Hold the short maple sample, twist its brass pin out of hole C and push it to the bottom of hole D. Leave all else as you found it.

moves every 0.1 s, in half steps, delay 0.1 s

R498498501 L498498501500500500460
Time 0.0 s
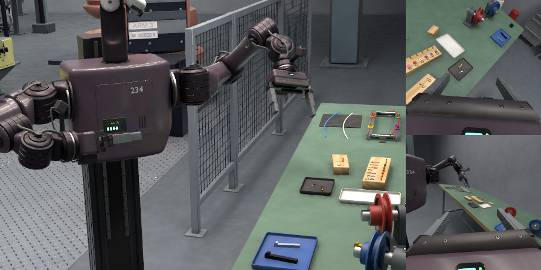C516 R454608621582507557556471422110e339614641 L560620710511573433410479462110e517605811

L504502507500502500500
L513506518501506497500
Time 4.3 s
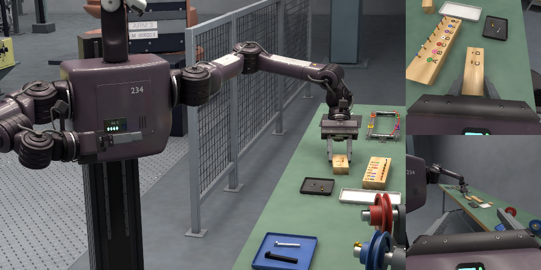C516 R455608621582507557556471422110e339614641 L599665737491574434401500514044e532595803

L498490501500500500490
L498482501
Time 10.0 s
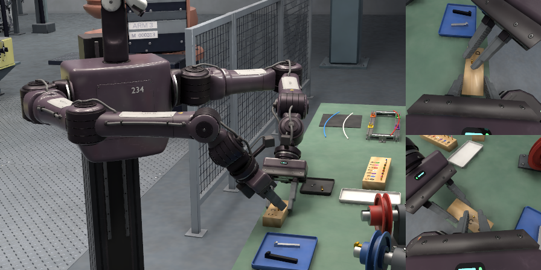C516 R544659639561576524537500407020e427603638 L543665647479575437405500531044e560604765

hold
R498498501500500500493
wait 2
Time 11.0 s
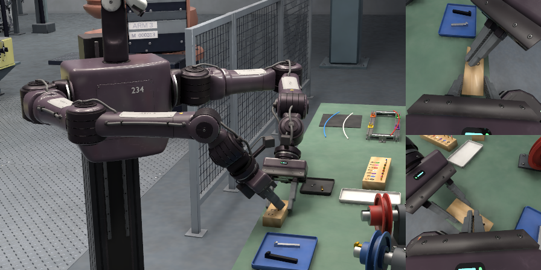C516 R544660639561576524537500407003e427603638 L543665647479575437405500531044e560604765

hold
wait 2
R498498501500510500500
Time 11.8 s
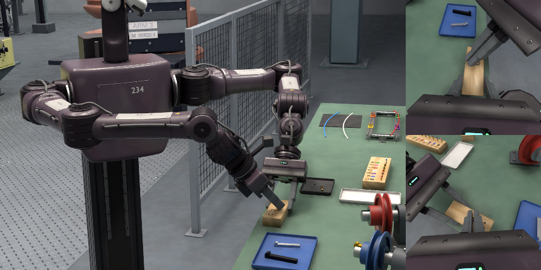C516 R544660639564576514522500402003e425605636 L543665647479575437405500531044e560604765

R497496499500534500500
R497496499502534499500
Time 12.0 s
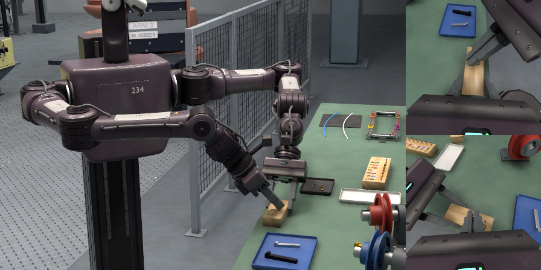C516 R544660638565576507512499401003e424606636 L543665647479575437405500531044e560604765

R497494499501534497500
R497494499499534498500
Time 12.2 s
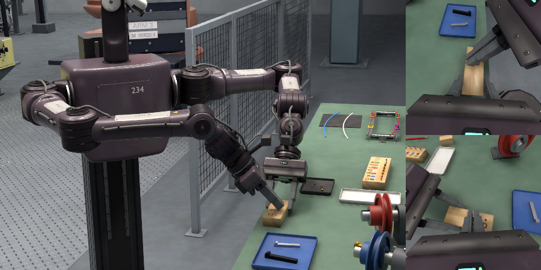C516 R544660638565576497495500400003e423607636 L543665647479575437405500531044e560604765

R497494499500532500500
R497494499502528499500
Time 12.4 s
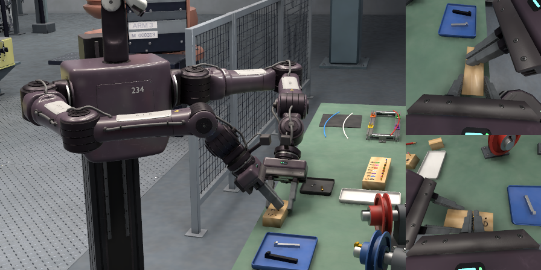C516 R544660638565575488482499402003e424607636 L543665647479575437405500531044e560604765

R497494499502522499500
R498494501500504500500
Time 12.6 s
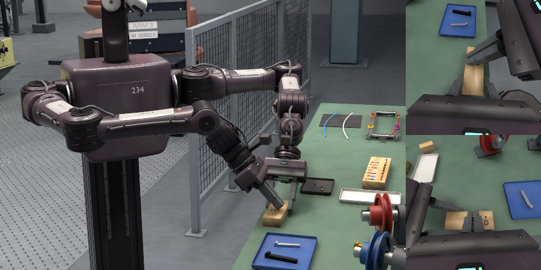C516 R544659638563575482472500404003e426607637 L543665647479575437405500531044e560604765

R499494503499484498500
R497494504499472498500
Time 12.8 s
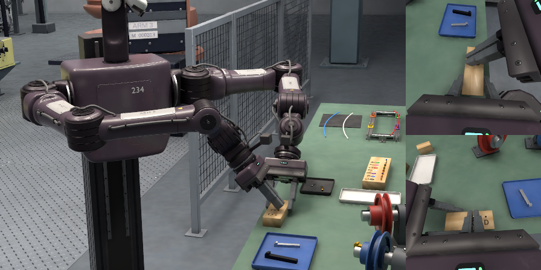C516 R544659638563576483473500404003e426607637 L543665647479575437405500531044e560604765

R497494504499468498500
R497494504500466500500
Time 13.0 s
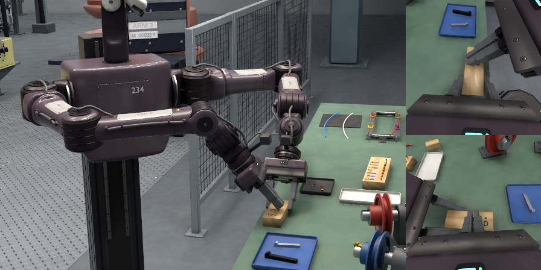C516 R544659638565576490484500401003e425607636 L543665647479575437405500531044e560604765

R497494504500466500500
R497494504499466498500
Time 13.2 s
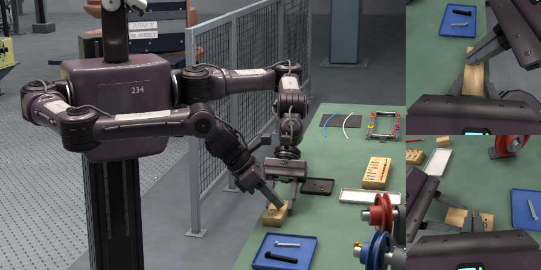C516 R544659638565576499498500400003e424606636 L543665647479575437405500531044e560604765

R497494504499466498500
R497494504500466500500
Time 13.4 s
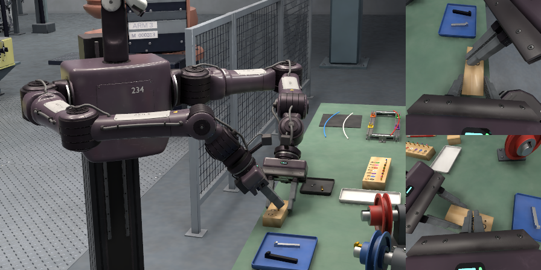C516 R544659638565576507511500401003e423606636 L543665647479575437405500531044e560604765

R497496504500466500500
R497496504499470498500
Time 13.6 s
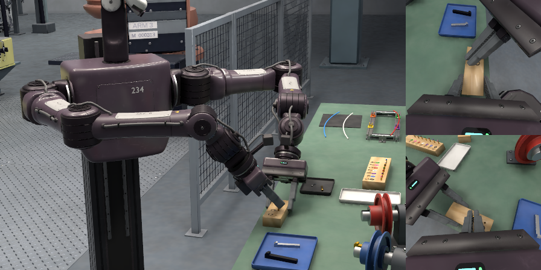C516 R544659639563576516524500403003e425605636 L543665647479575437405500531044e560604765

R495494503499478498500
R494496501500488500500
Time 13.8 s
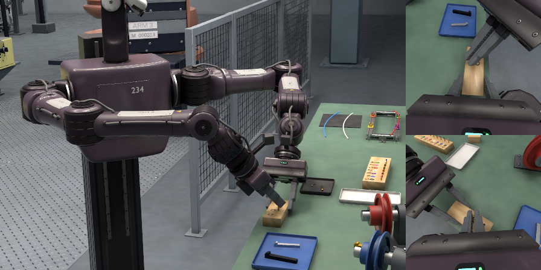C516 R544658639562575522534499406004e426603637 L543665647479575437405500531044e560604765

R496494500
hold
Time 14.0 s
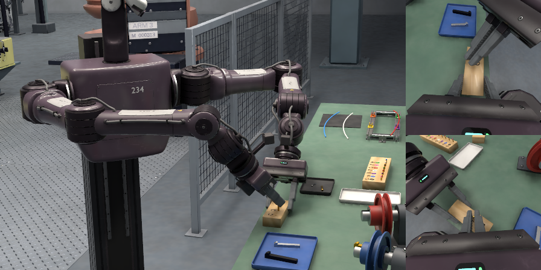C516 R544658639561575524537499407004e427602638 L543665647479575437405500531044e560604765

hold
R498496501
R498494501
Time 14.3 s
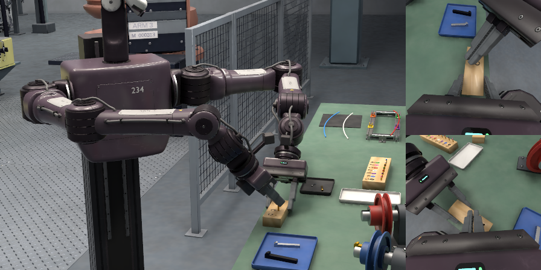C516 R544658639561575524537500407002e427602638 L543665647479575437405500531044e560604765

R497492502
R497492502
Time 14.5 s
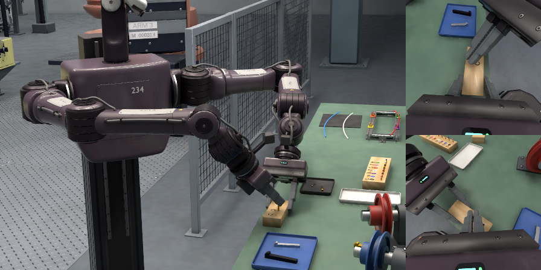C516 R544657639561576524537500407002e427602638 L543665647479575437405500531044e560604765

R496492500
R496492497
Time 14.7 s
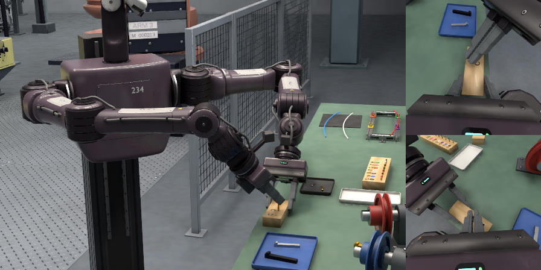C516 R544656639561575524537499407002e427601638 L543665647479575437405500531044e560604765

R492494486
R489496476
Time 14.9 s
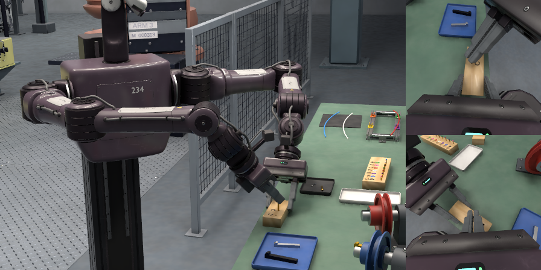C516 R544655639561575524537500407002e427601638 L543665647479575437405500531044e560604765

R488500470
R489502472
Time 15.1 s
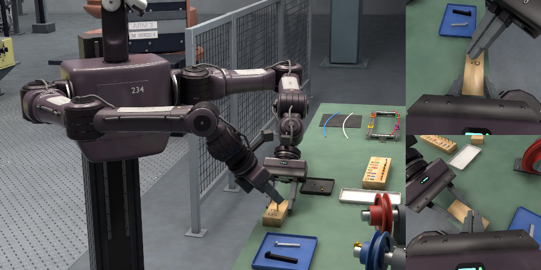C516 R543655636561575524537500407002e426601638 L543665647479575437405500531044e560604765

R492502482
R494502494
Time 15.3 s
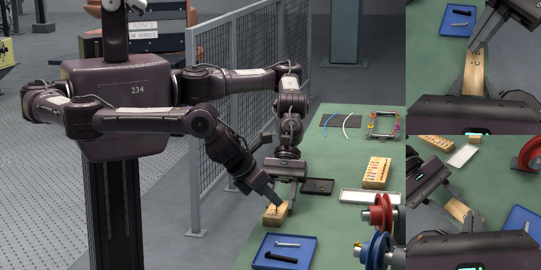C516 R542655634561575524537500407002e426601637 L543665647479575437405500531044e560604765

hold
hold
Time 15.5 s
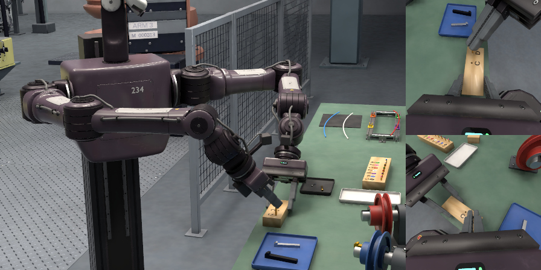C516 R541656632561575524537500407002e426601637 L543665647479575437405500531044e560604765

hold
R497500499
R497502499
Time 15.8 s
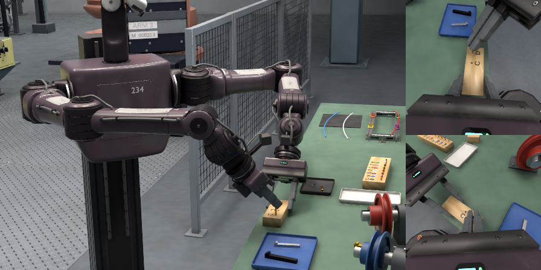C516 R541656632561575524537500407002e426601637 L543665647479575437405500531044e560604765

hold
hold
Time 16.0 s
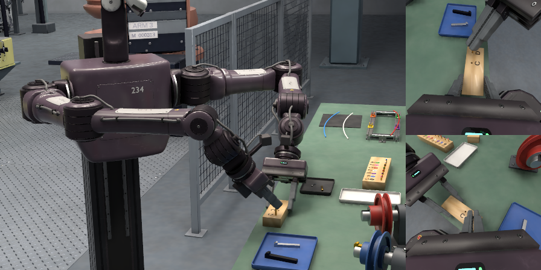C516 R541656632561575524537500407002e426601637 L543665647479575437405500531044e560604765

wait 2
R497502502
R497504502
hold
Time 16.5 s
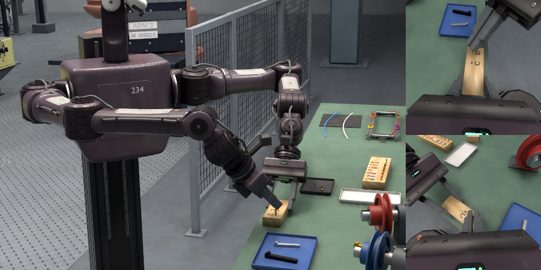C516 R541656632561575524537500407002e426601637 L543665647479575437405500531044e560604765

R497506502
hold
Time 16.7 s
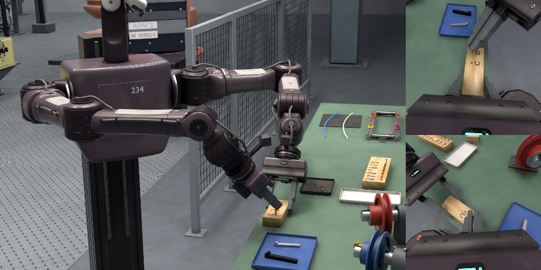C516 R541657632561575524537499407002e426601637 L543665647479575437405500531044e560604765

R497506502
hold
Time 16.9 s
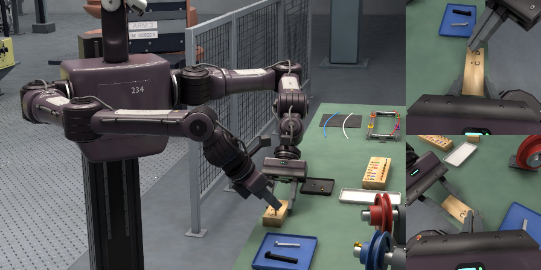C516 R541657632561575524537499407002e426601637 L543665647479575437405500531044e560604765

hold
hold
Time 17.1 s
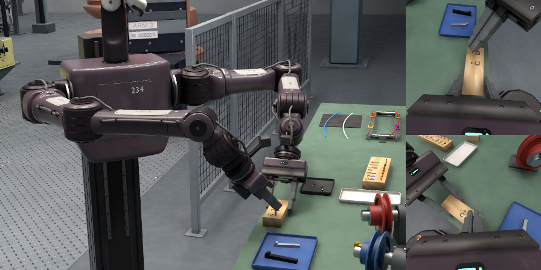C516 R541657632561575524537499407002e426601637 L543665647479575438405500531044e560604765

R498508501501502502500
R498512501499506503500
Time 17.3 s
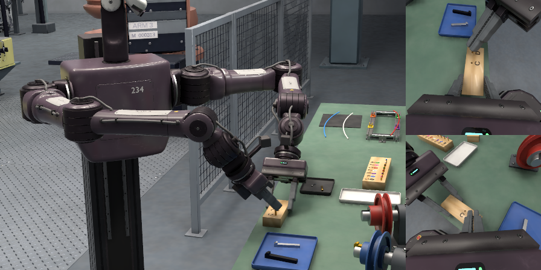C516 R541657632561575524537500407002e426601637 L543665647479575438405500531044e560604765

R498516501499518503500
R497518502501530502500
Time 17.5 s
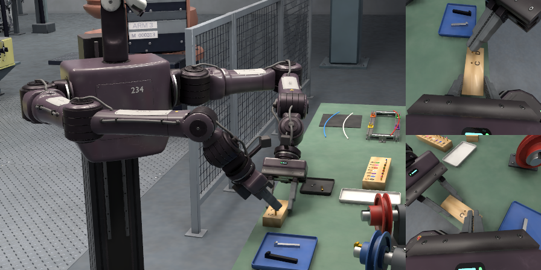C516 R541657632561576523535500406002e426601637 L543665647479575438405500531044e560604765

R496516500501536502500
R496516500501536502500
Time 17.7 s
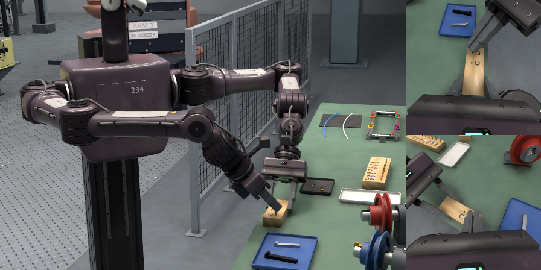C516 R541658632563576518528500404002e423603635 L543665647479575438405500531044e560604765

R496514500501536502500
R496510500501532502500
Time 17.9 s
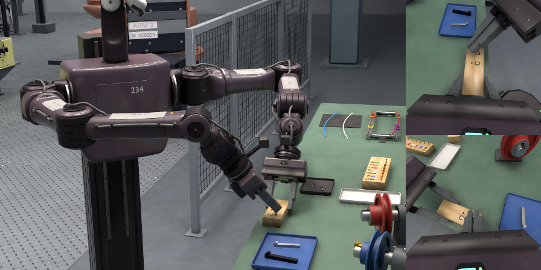C516 R541659631565576507511499401003e421605634 L543665647479575438405500531044e560604765

R497510502501506502500
R497510502501478502500
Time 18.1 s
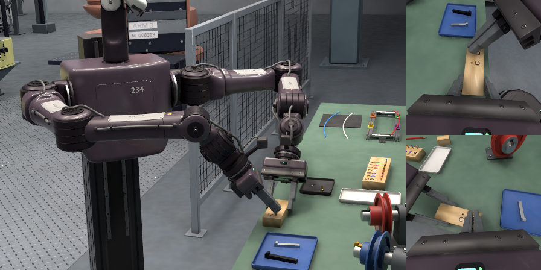C516 R541659631566575500501500400003e421606634 L543665647479575438405500531044e560604765

R496512505502466503500
R496514505499464503500
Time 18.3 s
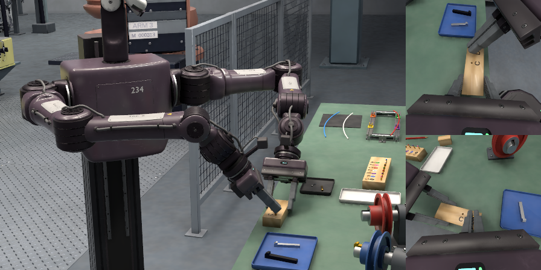C516 R541659631566575504506500400002e421606634 L543665647479575438405500531044e560604765

R496516505499464503500
R496516505499468503500
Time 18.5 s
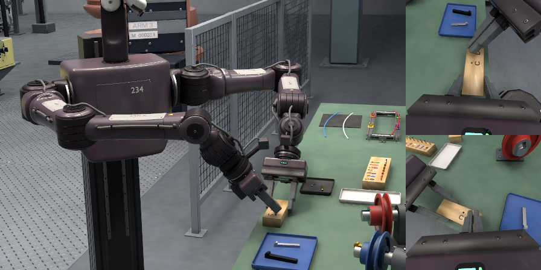C516 R541659631565575513519500402002e422605635 L543665647479575438405500531044e560604765

R497516502499482503500
R497516502499494503500
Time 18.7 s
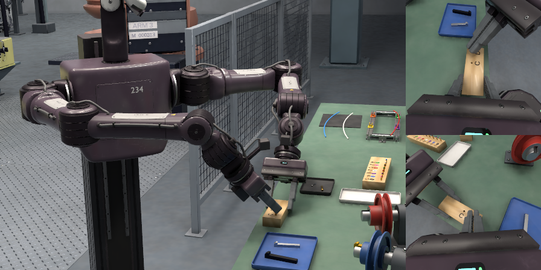C516 R541659632563575521531500405002e424603636 L543665647479575438405500531044e560604765

hold
hold
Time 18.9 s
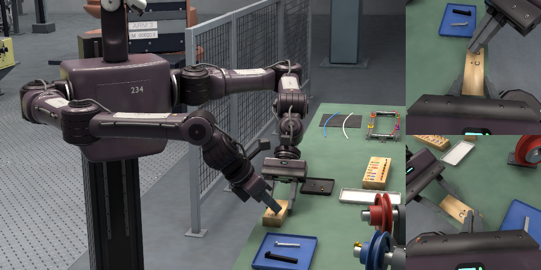C516 R541659632562575522533500406002e425603636 L543665647479575438405500531044e560604765

R497516502500516504500
R498516501498530505500
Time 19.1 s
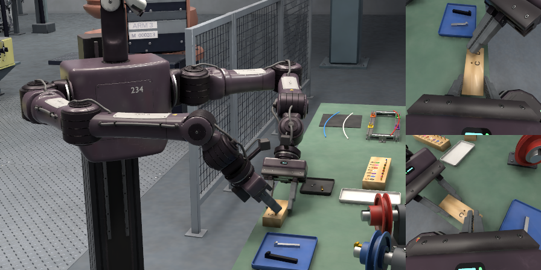C516 R541659632562575522534500406002e425603636 L543665647479575438405500531044e560604765

R497516499499536503500
R497518499499538503500e495524496
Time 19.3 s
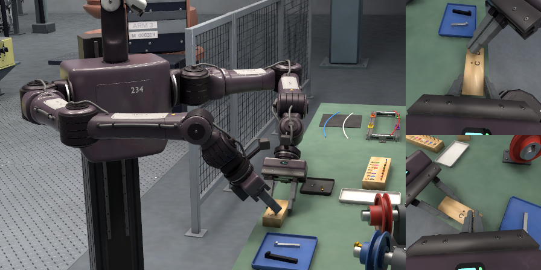C516 R541659631564576515523499403002e423604635 L543665647480575438405500531044e560604765

R497516499499538503500e500522500
R497516499502532503500
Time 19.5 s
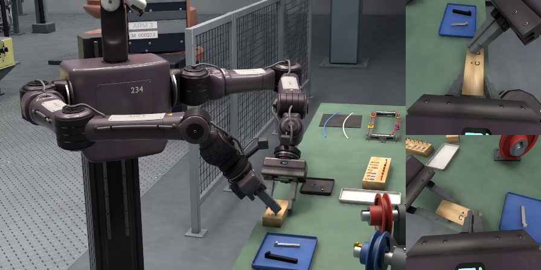C516 R541659631565575508513499401002e421606634 L543665647480575438405500531044e560604765

R497518502502506503500
R497518504501478502500
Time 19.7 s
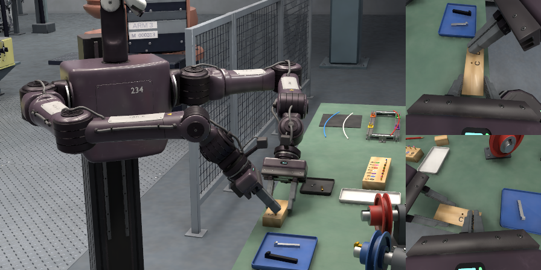C516 R541659631566575497497499400002e421607634 L543665647480575438405500531044e560605765

R497518504500464504500
R497520504500462504500
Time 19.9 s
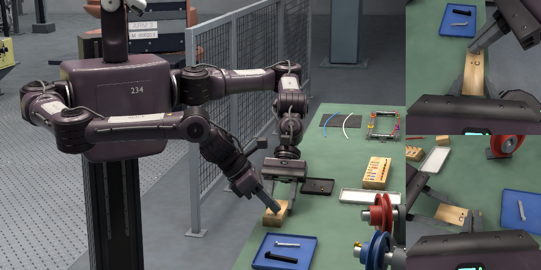C516 R541659631566575502504500400003e421607634 L543665647480575438405500531044e560605765

R497520504499466503500
R497520504499470503500
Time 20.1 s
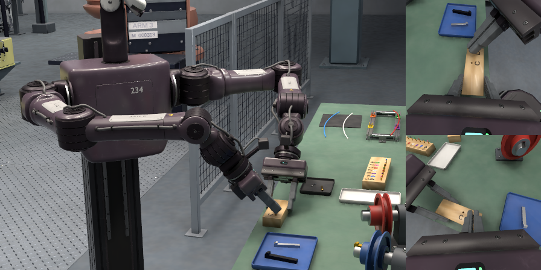C516 R541659631565575512518500402002e422606635 L543665647480575438405500531044e560605765

R497518504500482504500
hold
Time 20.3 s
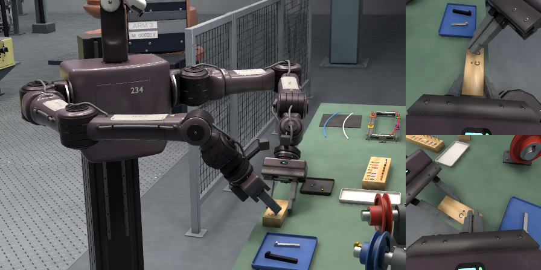C516 R541659631563575519529500404002e424604636 L543665647480575438405500531044e560605765

R497518502499498503500
hold
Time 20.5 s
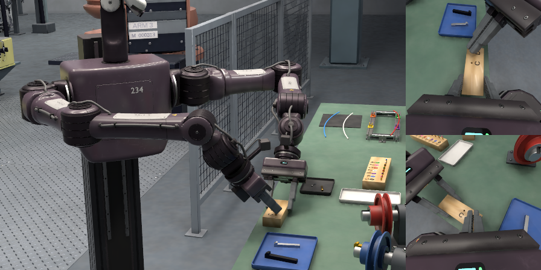C516 R541659632562575521532500405002e425604637 L543665647480575438405500531044e560605765

hold
R497508502499500503500
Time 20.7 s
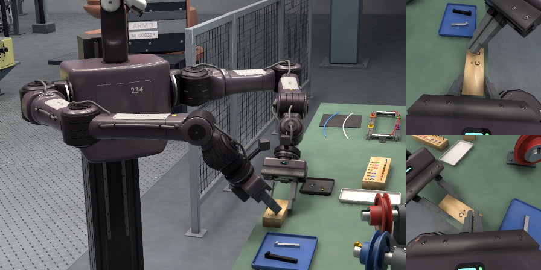C516 R541659632563575521532499405003e425604636 L543665647480575438405500531044e560605765

R497498502500500500510
R498496501
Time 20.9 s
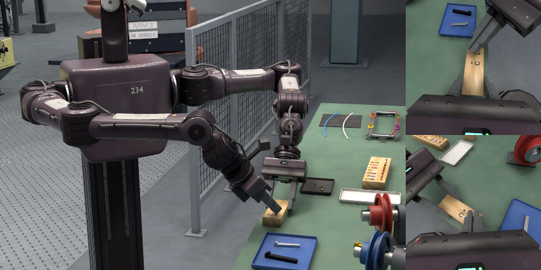C516 R541659632562575521532499405003e425604636 L543665647480575438405500531044e560605765

hold
hold
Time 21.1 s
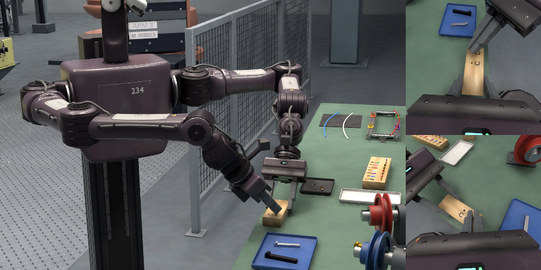C516 R541659632563575521532500405003e424604636 L543665647480575438405500531044e560605765

hold
R497498502
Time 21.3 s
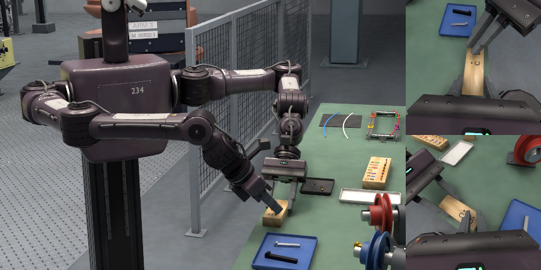C516 R541659631563575521532500405013e424604636 L543665647480575438405500531044e560605765

R497498502500500500510
R496492500
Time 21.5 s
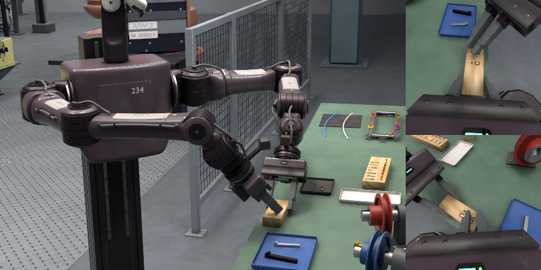C516 R541659632563575521532500405013e424604636 L543665647480575438405500531044e560605765

R496484500
R492478498
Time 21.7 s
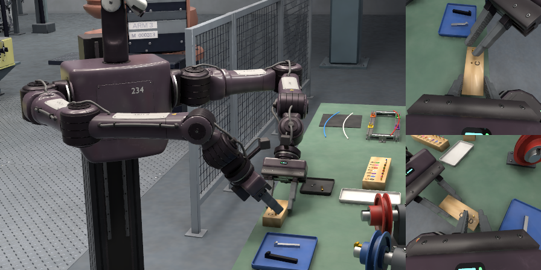C516 R541658632562575521532500405023e424603636 L543665647480575438405500531044e560605765

R489472497
R487474498
